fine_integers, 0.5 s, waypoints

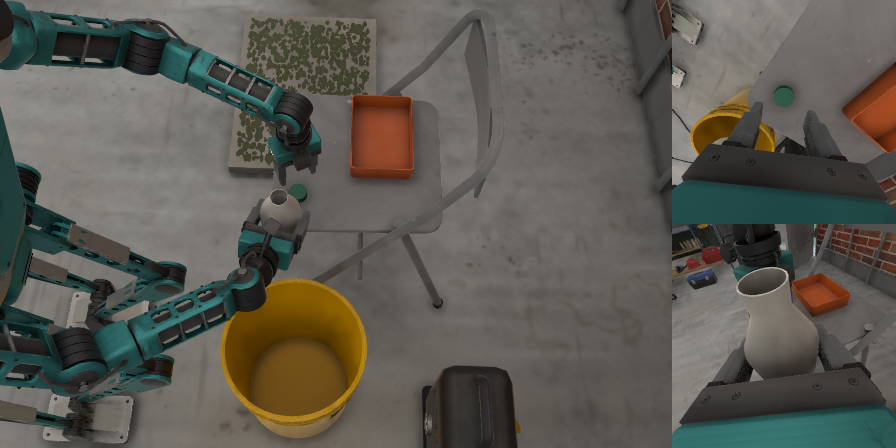R 502 150 618, 22 90 -37, 97 -24 0, 80. L 518 284 553, 0 0 -100, 88 47 0, 58. Camera 599 -463 1807, 0 45 -89, 100 3 2
50170,15003,61844,-16933,-13265,-11412,8028,51765,28420,55263,-16229,-26892,25,5776

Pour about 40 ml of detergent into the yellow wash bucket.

53215,5898,61476,-18415,-13854,-14476,7099,50913,25806,59480,-24856,-22279,110,5776
